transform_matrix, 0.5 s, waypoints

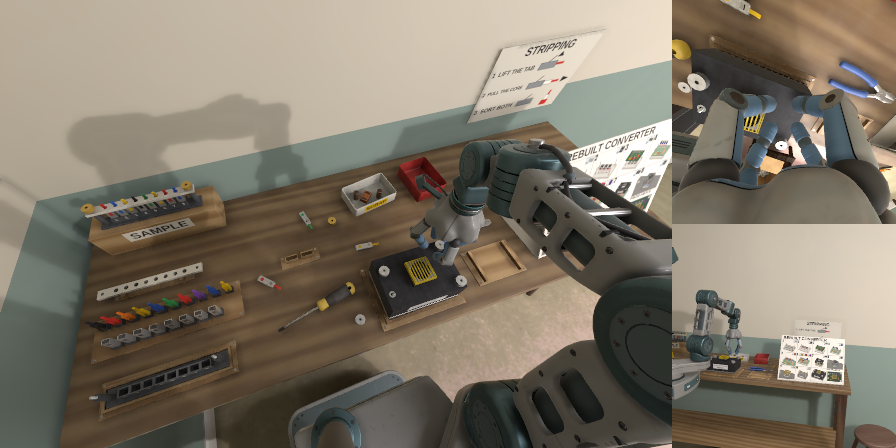R 286 422 140, 1 0 -100, 90 -43 0, 35, tips 0 -27 157, 27 0 157, 0 27 157, -27 0 157. Base. Head 70 58. Camera -36 228 697, 18 50 -85, 94 -34 0
matrix: 0.433 0.902 0.006 0.286 0.902 -0.433 0.002 0.422 0.005 0.005 -1.000 0.140; gripper: 0.035; thumb: 0.000 -0.027 0.157; index: 0.027 0.000 0.157; middle: 0.000 0.027 0.157; ring: -0.027 0.000 0.157
base: 0.000 0.000 0.000
head: 1.220 1.012

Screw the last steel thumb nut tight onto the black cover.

matrix: -0.548 0.837 -0.002 0.201 0.837 0.548 -0.002 0.394 0.000 -0.003 -1.000 0.143; gripper: 0.036; thumb: 0.000 -0.028 0.157
head: 1.219 1.012
